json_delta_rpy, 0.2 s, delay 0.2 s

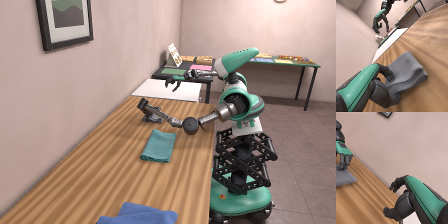R 572 -199 954, 51 17 -84, 80 26 54, 50, tips 15 14 124, 23 79 125, 7 79 125, -10 40 66, -22 39 60. L 654 120 824, 10 -28 -96, 1 96 -28, 46, tips 15 -16 125, 24 -77 125, 6 -77 125, -10 -40 66, -22 -39 60. Base. Camera 215 1652 1540, 18 -90 -39, -98 -21 3

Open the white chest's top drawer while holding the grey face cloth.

{"left": {"position": {"x": 0.0, "y": -2.2, "z": -0.5}, "rotation": {"roll": -0.3, "pitch": -0.1, "yaw": 0.0}, "grip": 0.30, "thumb": {"thumb_x": 0.0, "thumb_y": -3.0, "thumb_z": -0.1}, "index": {"index_x": 0.0, "index_y": 4.0, "index_z": 0.0}, "middle": {"middle_x": 0.0, "middle_y": 4.1, "middle_z": 0.1}}}
